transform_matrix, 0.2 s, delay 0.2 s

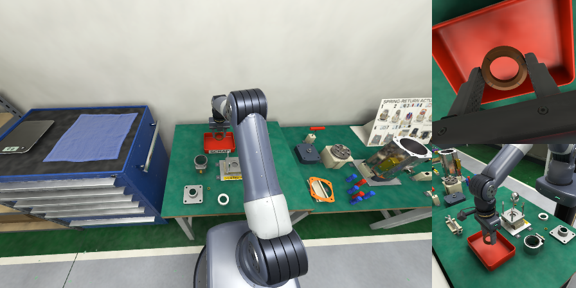R 645 99 83, 0 0 -100, 0 -100 0, 51. Base. Head -3 50. Camera 19 150 753, 64 -3 -77, -5 -100 0
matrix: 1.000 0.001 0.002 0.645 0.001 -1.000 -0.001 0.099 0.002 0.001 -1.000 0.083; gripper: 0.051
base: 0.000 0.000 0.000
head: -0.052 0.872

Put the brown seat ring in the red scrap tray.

matrix: 1.000 0.001 0.001 0.644 0.001 -1.000 -0.001 0.097 0.001 0.001 -1.000 0.073; gripper: 0.042
head: -0.050 0.870
